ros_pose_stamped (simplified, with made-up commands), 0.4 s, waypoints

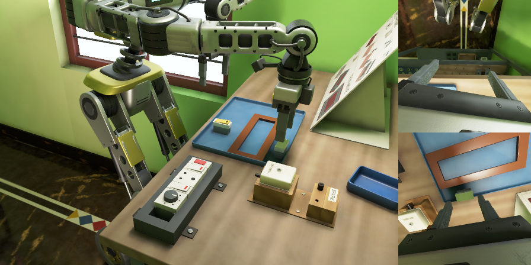R 611 -133 73, 0 0 -100, -19 98 0, 58. L 280 59 56, 0 0 -100, 0 100 0, 110. Camera 870 -801 470, -51 69 -51, 79 61 2
right_pose: {position: {x: 0.6108, y: -0.1330, z: 0.0725}, orientation: {x: 0.095, y: -0.996, z: -0.002, w: 0.001}}
right_gripper: {position: 0.0577}
left_pose: {position: {x: 0.2799, y: 0.0595, z: 0.0562}, orientation: {x: 0.000, y: 1.000, z: -0.001, w: 0.000}}
left_gripper: {position: 0.1100}

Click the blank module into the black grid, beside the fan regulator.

right_pose: {position: {x: 0.6111, y: -0.1323, z: 0.0391}, orientation: {x: 0.094, y: -0.996, z: -0.002, w: 0.001}}
left_pose: {position: {x: 0.2797, y: 0.0596, z: 0.0563}, orientation: {x: 0.000, y: 1.000, z: -0.001, w: 0.001}}
